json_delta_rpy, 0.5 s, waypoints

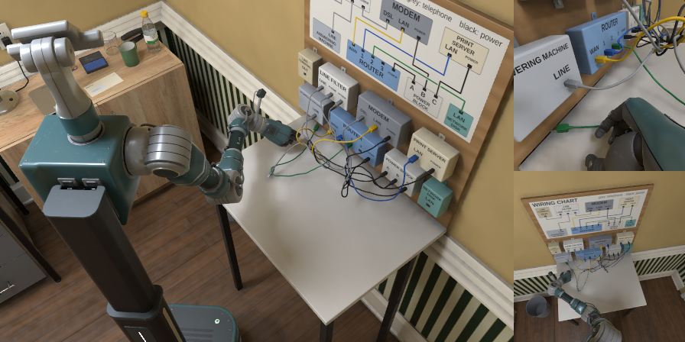R 575 -425 40, 57 -43 -70, -60 -80 0, 14, tips 15 27 124, 15 67 125, 6 43 74, -10 40 66, -22 39 60. Base. Camera -626 -485 1248, 64 11 -76, 8 -99 -8

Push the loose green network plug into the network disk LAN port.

{"arm": {"position": {"x": 21.1, "y": -57.8, "z": -14.6}, "rotation": {"roll": 0.0, "pitch": 0.1, "yaw": 0.6}, "thumb": {"thumb_x": 0.1, "thumb_y": -0.2, "thumb_z": 0.0}, "index": {"index_x": -0.1, "index_y": 0.1, "index_z": 0.0}, "middle": {"middle_x": -0.1, "middle_y": -0.1, "middle_z": -0.4}, "ring": {"ring_x": -0.1, "ring_y": 0.1, "ring_z": -0.4}, "little": {"little_x": 0.5, "little_y": 0.1, "little_z": -0.3}}, "base": {"forward": 0.1, "left": 0.0, "turn_left": 0.0}}
